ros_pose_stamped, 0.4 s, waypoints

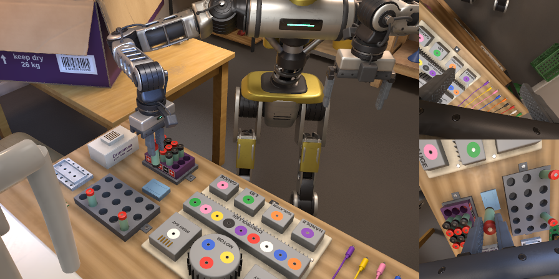R 409 -370 166, 0 -1 -100, 82 -57 1, 20. L 392 99 322, 0 0 -100, 0 100 0, 110. Base. Camera 1165 -178 797, -79 -5 -62, -8 100 1
right_pose: {position: {x: 0.4087, y: -0.3700, z: 0.1663}, orientation: {x: 0.885, y: 0.465, z: 0.000, w: 0.003}}
right_gripper: {position: 0.0198}
left_pose: {position: {x: 0.3916, y: 0.0989, z: 0.3220}, orientation: {x: 0.001, y: -1.000, z: 0.000, w: 0.000}}
left_gripper: {position: 0.1100}
base: {forward: 0.0000, left: 0.0000, turn_left: 0.000}

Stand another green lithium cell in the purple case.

right_pose: {position: {x: 0.3351, y: -0.3176, z: 0.1472}, orientation: {x: 0.886, y: 0.464, z: -0.001, w: -0.001}}
right_gripper: {position: 0.0139}
left_pose: {position: {x: 0.3915, y: 0.0990, z: 0.3221}, orientation: {x: 0.001, y: -1.000, z: 0.000, w: 0.000}}
